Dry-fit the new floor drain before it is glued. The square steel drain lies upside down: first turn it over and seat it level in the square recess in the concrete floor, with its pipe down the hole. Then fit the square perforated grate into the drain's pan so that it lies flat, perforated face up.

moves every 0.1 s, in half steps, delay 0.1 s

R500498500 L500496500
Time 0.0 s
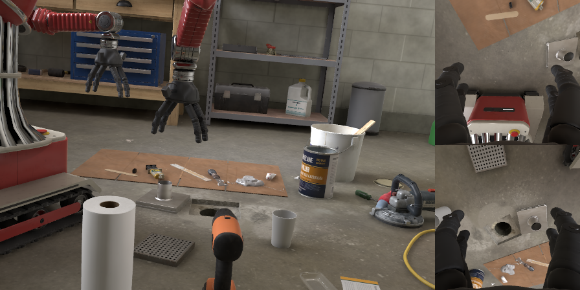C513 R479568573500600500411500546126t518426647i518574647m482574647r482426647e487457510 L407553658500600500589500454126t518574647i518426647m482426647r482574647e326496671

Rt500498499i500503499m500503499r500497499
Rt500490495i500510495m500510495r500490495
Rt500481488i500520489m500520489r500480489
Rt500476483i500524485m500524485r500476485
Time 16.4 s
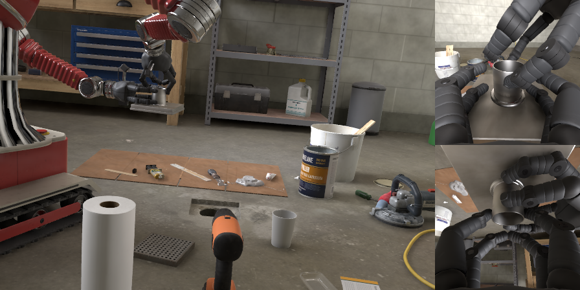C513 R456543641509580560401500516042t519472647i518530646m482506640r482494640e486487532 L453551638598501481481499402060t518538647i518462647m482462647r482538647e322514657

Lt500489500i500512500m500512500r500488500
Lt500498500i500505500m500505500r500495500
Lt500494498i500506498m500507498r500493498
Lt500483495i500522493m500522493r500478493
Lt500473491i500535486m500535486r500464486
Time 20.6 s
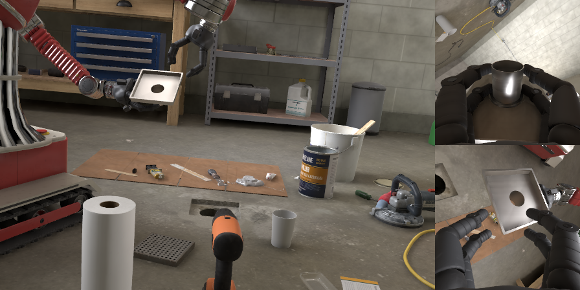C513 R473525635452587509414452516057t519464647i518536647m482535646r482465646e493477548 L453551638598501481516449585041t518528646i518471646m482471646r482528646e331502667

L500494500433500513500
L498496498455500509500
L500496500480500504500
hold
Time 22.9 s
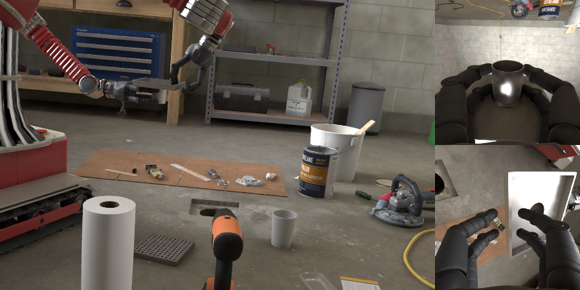C513 R473540636452587507414451513028t519479647i518523647m482521647r482479647e490483550 L454551638598501481519501598041t519528646i518471646m482471646r482528646e333500668

R500496498t500506500i500494500m500494500r500506500
Rt500506500i500494500m500494500r500506500
Rt500506500i500494500m500494500r500506500
Rt500506500i500494500m500494500r500506500
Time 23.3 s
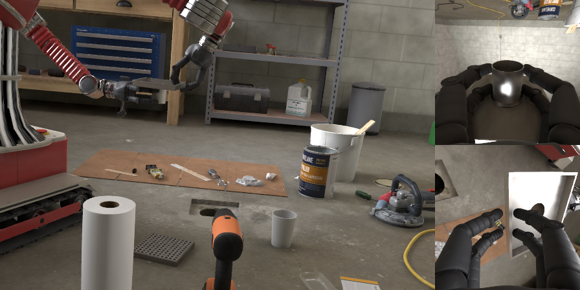C513 R473540636452587507414452513013t519487647i518516647m482514647r482486647e490483550 L454551638598501481519501598041t519528646i518471646m482471646r482528646e333500668

Rt500506500i500494500m500494500r500506500
Rt500500499i500494500m500497500r500506500
Rt499506497i500493497m500492497r500508497
Rt499517492i500479489m500478488r500521488
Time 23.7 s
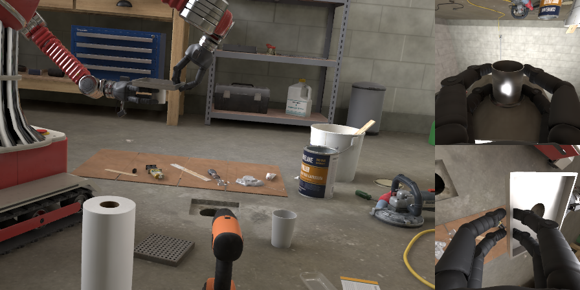C513 R473540635452588507413452513005t519490648i518511648m482511648r482490648e490483550 L453551638598501481519501598041t519528646i518471646m482471646r482528646e333500668

Rt500525486i500468479m500466478r500533478
Rt500527484i500464476m500462474r500536475
Ri500464476
Rt500525485m500463475
Ri500464475
Lt500486496i500521493m500521493r500480494
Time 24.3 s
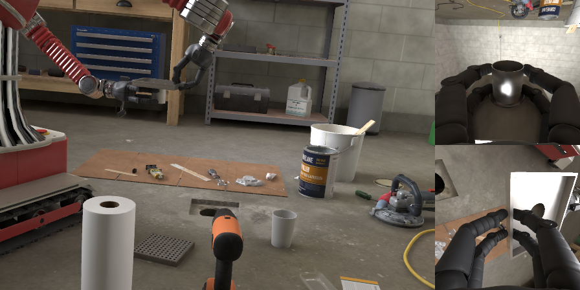C513 R473540635452588507413452513000t519494646i518509647m482509647r482493646e490483550 L454551638598501481519501598041t519528646i518471646m482471646r482528646e333500668

Lt500501500i500501500m500501500r500499500
Li500499500m500499500r500500501
Lr500500501
Lt500500499r500499500
Lt500501500i500500499m500499500r500500499
Lt500504500i500496500m500496500r500504499
Lt500509500i500491500m500491500r500509499
Lm500490500r500510500
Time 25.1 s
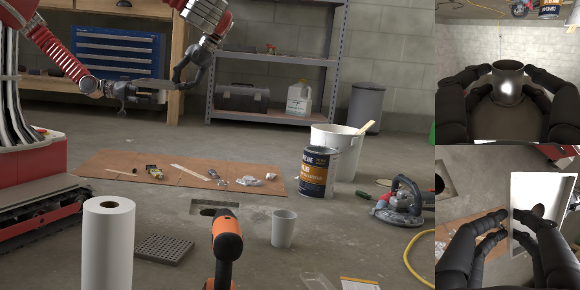C513 R473541636452588507413452513000t519494646i518509647m482509647r482493646e490483550 L454550638598501481519501598051t519533646i518467646m482467646r482533646e333500668

Lt500504500i500495500m500491500r500509500
Li500499500m500494500r500507500
hold
R514494495500502502500 L488498501m500499500r500502500
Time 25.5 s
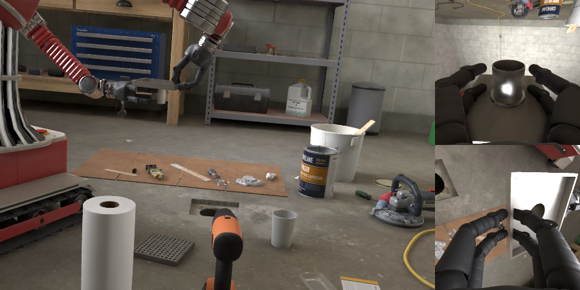C513 R473541636452588507413452513000t519494646i518509647m482509647r482493646e490483550 L454550638598501481519501598063t519539646i518461646m482457647r482542646e333500668

R539492489502506502500 L469502506
R566502477502518504500 L445504512m500501500r500499500
R587516463502534506500 L421504516m500503500r500498500
R594540447500548504500 L402504518r500497500
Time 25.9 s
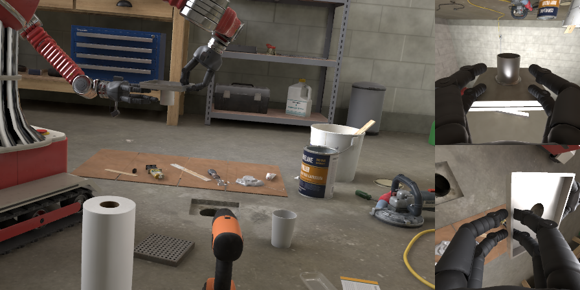C513 R482542632451587512416450521000t519494646i518510647m482509647r482493646e491482548 L446551640598501481519501598063t519539646i518461646m482457647r482543646e328500670

R583562438500558502500t500523486m500463474r500534477e500482428 L394500518m500503500r500497500
R565580433502564502500 L394496518e419478530
R550588430502566502500 L394494520e424474526
R535594433500566500500 L404492519e430474521
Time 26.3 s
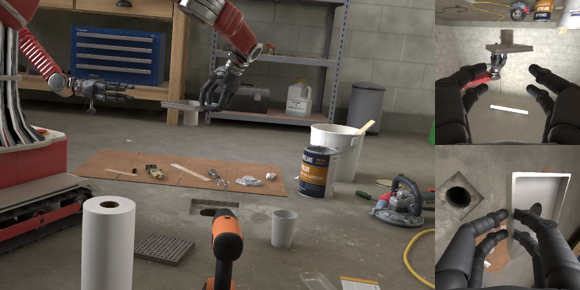C513 R499557620460586531433449554000t519494645i518510647m482509647r482493646e490478533 L423552644598502482518501598063t519539646i518461646m482460647r482540646e310498677

R527600434500566498500 L417496513e441480513
R523604436500566498500 L435496511
R523604440500564500500 L455494508
R518612445500560500500 L471496506
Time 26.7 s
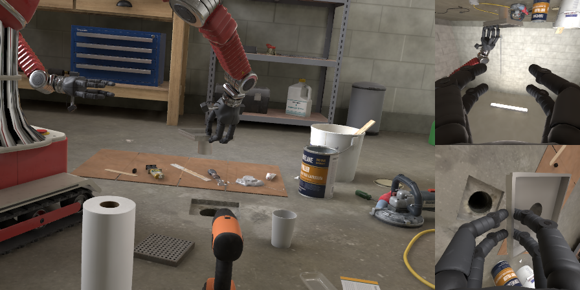C513 R506580607480587546466450580000t519494645i518510647m482509647r482493646e487479522 L407551647598501481519501598063t519539646i518461646m482460647r482540646e296493680

R514614455500552500500t500523487i500463474r500533478 L488496503
R509620469502542498500
R503620486502528498500e447596540
R498616498502516500500e441598560
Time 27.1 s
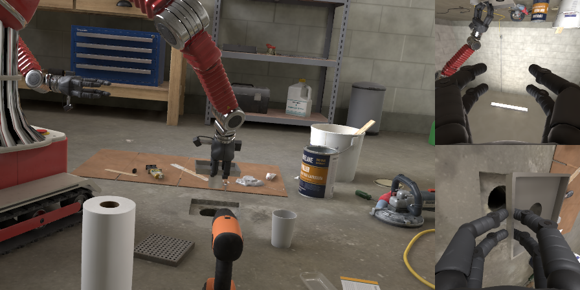C513 R510605598497587549495451587000t519494645i518510647m482509647r482493646e479492522 L404551648598501481519501598063t519539646i518461646m482460647r482540646e293491681

R498598504502508500500
R496578504
R496558502
R496536502
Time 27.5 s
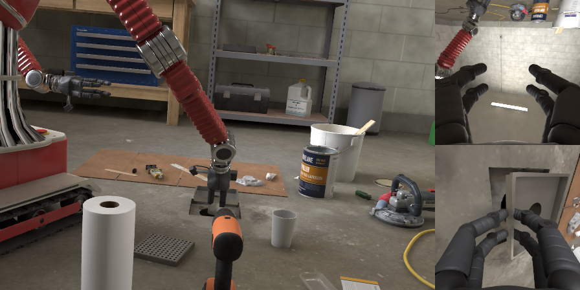C513 R510626598499587549500451587000t519494645i518510647m482509647r482493645e468511536 L405551648598501481519501598063t519539646i518461646m482460647r482540646e293491681

R498516502t500522488i499462473m499462473r499532479
hold
hold
hold
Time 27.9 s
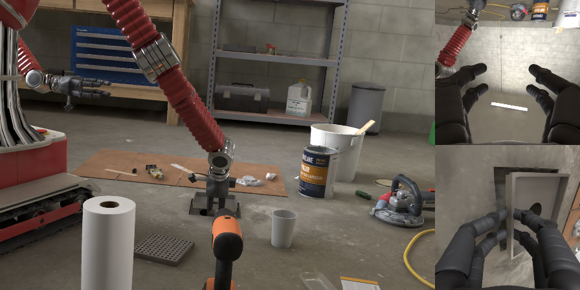C513 R509630598499587549500451587000t519494646i518510647m482509647r482493645e464515545 L405551648598501481519501598063t519539646i518461646m482460647r482540646e294491681

hold
hold
R500490502 L498498498
R498488502
L500498500
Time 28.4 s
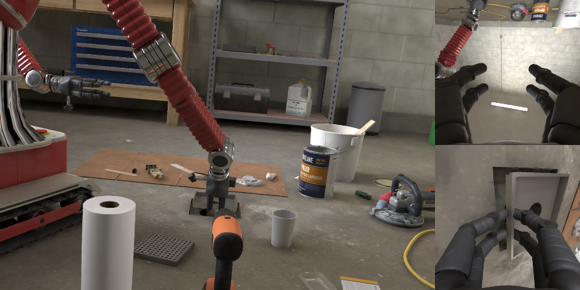C513 R509630598499587549500451587000t519494646i518510647m482509647r482493645e464515544 L404551647598501481519501598063t519539646i518461646m482460647r482540646e294491681

hold
R500494500
hold
R500496502500502500500i499462472m499462473r499532480
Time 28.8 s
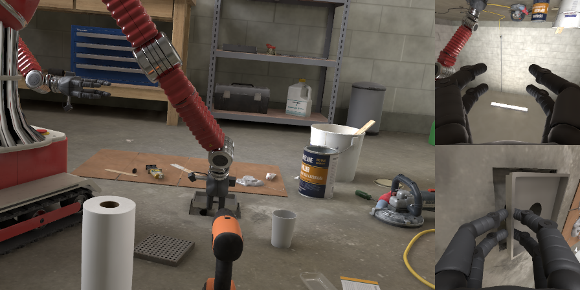C513 R509630598499587549500451587000t519494646i518510647m482509647r482493645e464514543 L405552648598501481519501598063t519539646i518461646m482460647r482540646e294492681

R502500502496502500500
R502504504492500499500
R500508504486500499500
R498506502484500501500
